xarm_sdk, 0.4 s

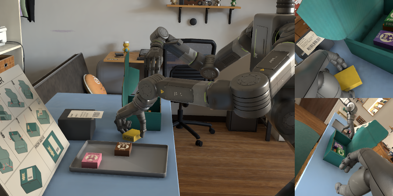R 462 -253 988, 4 24 -97, 16 96 25, 32, tips 15 24 124, 23 70 125, 6 70 125, -10 40 66, -21 39 59. L 532 169 883, -10 -18 -98, -88 48 0, 56, tips 15 -11 124, 24 -82 125, 7 -82 125, -10 -40 66, -21 -39 59. Base. Camera 456 1342 1341, 2 -96 -27, -100 -3 3
right.set_servo_cartesian([461.7, -253.4, 988.4, 165.7, 0.2, 170.7])
right.set_gripper_position(280)
right.move_thumb(15.0, 23.6, 124.1)
right.move_index(23.4, 70.2, 125.0)
right.move_middle(6.1, 70.3, 125.5)
right.move_ring(-9.9, 40.1, 66.2)
right.move_little(-21.3, 38.6, 59.4)
left.set_servo_cartesian([532.1, 169.4, 883.3, -179.9, -12.0, -118.6])
left.set_gripper_position(496)
left.move_thumb(14.7, -11.3, 124.3)
left.move_index(23.5, -82.2, 125.5)
left.move_middle(6.6, -82.5, 125.2)
left.move_ring(-9.9, -40.2, 66.0)
left.move_little(-21.4, -39.3, 59.3)
base.move(0.0, 0.0, 0.0)

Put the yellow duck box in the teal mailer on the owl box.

right.set_servo_cartesian([461.9, -253.4, 988.1, 165.7, 0.2, 170.7])
right.move_thumb(14.5, 23.9, 124.6)
right.move_middle(6.2, 70.4, 125.4)
right.move_ring(-10.0, 40.0, 66.8)
right.move_little(-21.1, 38.6, 59.3)
left.set_servo_cartesian([532.4, 168.6, 877.8, -180.1, -12.3, -118.4])
left.set_gripper_position(485)
left.move_thumb(14.7, -12.8, 124.3)
left.move_index(23.5, -80.8, 125.5)
left.move_middle(6.6, -81.0, 125.2)
left.move_ring(-10.1, -40.4, 65.6)
left.move_little(-20.9, -39.5, 59.5)
